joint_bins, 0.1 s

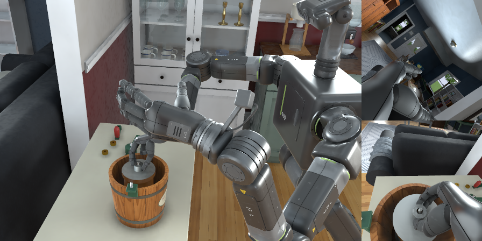R joints 85 27 -103 101 38 -76 134, 547 -63 217, 26 34 -91, 78 -62 -1, 25, tips 15 27 124, 23 68 125, 6 68 125, -10 42 56, -22 42 51. L joints 52 37 13 101 83 -65 72, 504 304 679, 25 -96 16, -96 -27 -11, 96, tips 15 12 123, 21 -106 124, 4 -106 125, -13 -107 122, -28 -104 102. Torso joints 336. Base. Camera 517 924 964, -9 -86 -50, -100 9 4

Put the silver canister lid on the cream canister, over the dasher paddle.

126 128 127 127 126 129 129 29 128 128 128 128 128 128 128 128 128 128 128 128 128 128 128 128 128 128 128 128 128 128 255 128 128 128 128 128 128 128 128 128 128 128 128 128 128 128 128 128 128 128
